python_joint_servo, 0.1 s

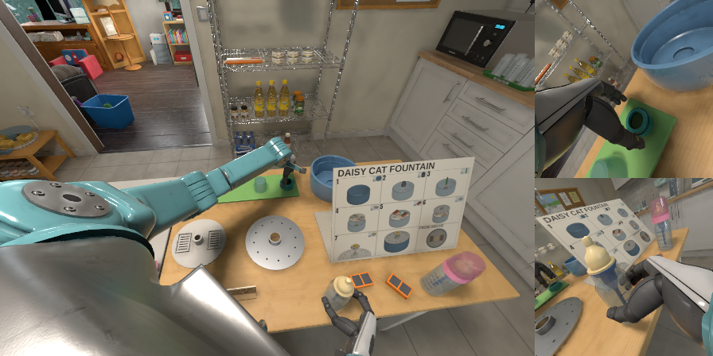R joints -23 -3 -25 104 -22 -10 81, 348 17 55, 41 80 -44, 89 -45 0, 50, tips 15 13 124, 21 77 125, 4 78 125. L joints 42 30 -29 64 19 -59 37, 610 370 62, -1 0 -100, -94 -35 1, 81, tips 15 0 125, 23 -94 127, 7 -99 126. Torso joints 363. Base. Head 40 45. Camera 112 52 642, 54 45 -71, 64 -76 0
right.servo_j([-0.408, -0.045, -0.444, 1.817, -0.376, -0.174, 1.421])
right.gripper.move(0.050)
right.move_thumb(0.015, 0.013, 0.124)
right.move_index(0.021, 0.077, 0.125)
right.move_middle(0.004, 0.078, 0.125)
left.servo_j([0.724, 0.515, -0.513, 1.125, 0.325, -1.026, 0.639])
left.gripper.move(0.081)
left.move_thumb(0.015, 0.000, 0.125)
left.move_index(0.023, -0.094, 0.127)
left.move_middle(0.007, -0.099, 0.126)
torso.move(0.363)
base.move(0.000, 0.000, 0.000)
head.move(0.701, 0.788)

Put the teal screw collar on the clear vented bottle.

right.servo_j([-0.408, -0.045, -0.444, 1.817, -0.376, -0.173, 1.421])
right.gripper.move(0.035)
right.move_thumb(0.018, 0.050, 0.114)
right.move_index(0.020, 0.055, 0.120)
right.move_middle(0.004, 0.063, 0.121)
left.servo_j([0.725, 0.505, -0.515, 1.102, 0.319, -1.007, 0.639])
left.gripper.move(0.068)
left.move_thumb(0.015, -0.007, 0.124)
left.move_index(0.023, -0.087, 0.126)
left.move_middle(0.007, -0.088, 0.126)
